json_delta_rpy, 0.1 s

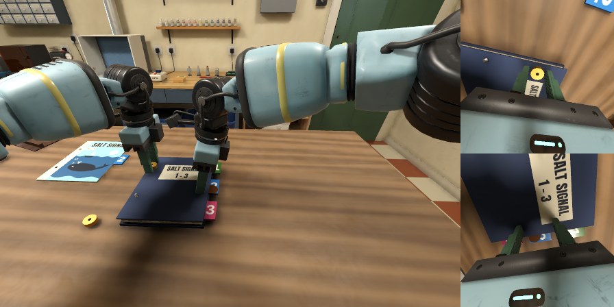R 593 12 41, 4 21 -98, 99 -14 1, 60. L 666 148 46, -1 1 -100, 99 -16 -1, 33. Base. Head -7 34. Camera 242 -11 350, 82 -11 -56, -13 -99 0

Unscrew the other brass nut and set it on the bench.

{"left": {"position": {"x": -0.6, "y": 0.0, "z": -0.2}, "rotation": {"roll": 0.0, "pitch": 0.1, "yaw": -12.1}}}
